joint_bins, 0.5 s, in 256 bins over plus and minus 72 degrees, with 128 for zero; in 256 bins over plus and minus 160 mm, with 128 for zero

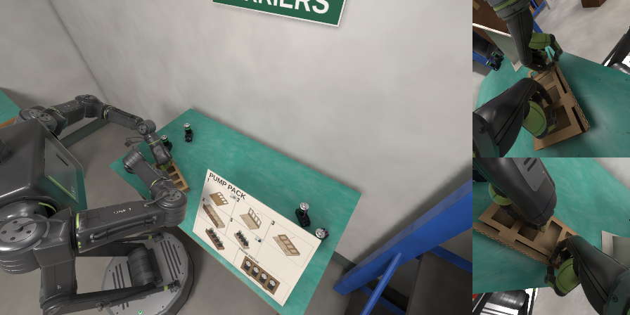R joints 67 3 -101 105 -129 92 -71, 297 73 838, -38 -2 -93, 92 -8 -37, 0, tips 17 35 107, 20 53 104, 7 45 63, -10 43 56, -22 42 51. L joints 41 60 -69 110 88 -50 -49, 352 179 824, -1 0 -100, -9 100 0, 3, tips 16 -34 106, 18 -59 108, 6 -45 63, -10 -43 56, -22 -41 51. Torso joints 464. Base. Camera 374 -597 1675, 29 58 -76, 87 -49 -5

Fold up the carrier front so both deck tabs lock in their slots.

126 129 132 125 131 129 122 0 129 128 127 128 128 129 128 128 128 128 128 128 128 128 128 128 128 128 129 128 127 129 1 129 128 127 128 128 128 128 128 127 128 128 128 128 128 128 128 128 128 128
